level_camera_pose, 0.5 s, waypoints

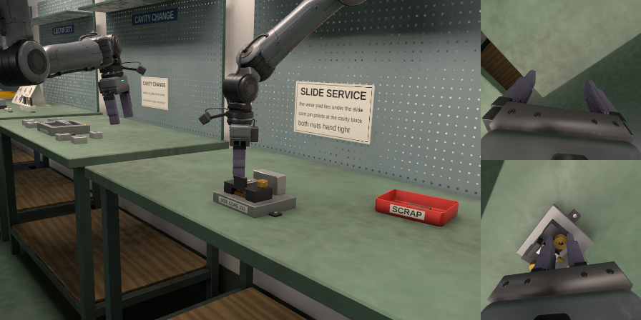R 2 258 1089, 0 100 0, -3 0 100, 25. L -360 157 1358, 15 98 8, -14 10 -99, 94. Base. Camera 336, 0 20 98, 100 -2 0
R500564522500600500497500600025 L410539590515598508486510401094 B500500500

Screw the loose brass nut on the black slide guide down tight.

R500564522500600500567500574000 B501500500
